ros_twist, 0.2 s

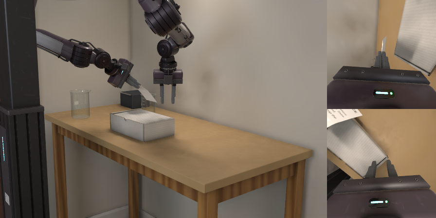R 443 -61 142, 8 11 -99, 83 -56 0, 30. L 403 101 184, 82 4 -58, -57 -3 -82, 0. Base. Camera -511 -1349 450, 57 79 -21, 81 -59 0

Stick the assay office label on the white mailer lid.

right_twist: {linear: {x: 0.000, y: -0.002, z: 0.000}, angular: {x: 0.00, y: 0.00, z: 0.00}}
right_gripper: {position: 0.030}
left_twist: {linear: {x: -0.091, y: -0.211, z: -0.037}, angular: {x: 0.00, y: 0.01, z: 0.04}}
left_gripper: {position: 0.000}
cmd_vel: {linear: {x: 0.000, y: 0.000}, angular: {z: 0.00}}
